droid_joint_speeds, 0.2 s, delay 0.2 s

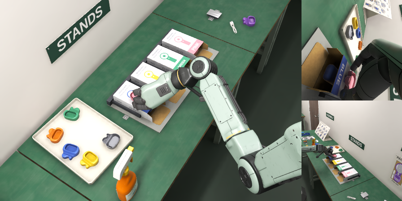R joints 31 8 95 51 -79 -125, 621 -133 64, 69 -13 -71, 19 98 1, 33, tips 19 20 149, 20 92 150, 8 53 89, -13 48 79. Torso joints 608. Base. Camera 147 403 1008, 38 -46 -80, -80 -60 -3

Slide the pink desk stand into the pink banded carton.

[0.00, 0.00, 0.00, 0.00, 0.00, 0.00, 0.79, -0.001, 0.010, 0.000, 0.000, -0.014, 0.000, 0.000, 0.000, 0.000, 0.000, 0.000, 0.000, 0.000, 0.000, 0.000, 0.00]
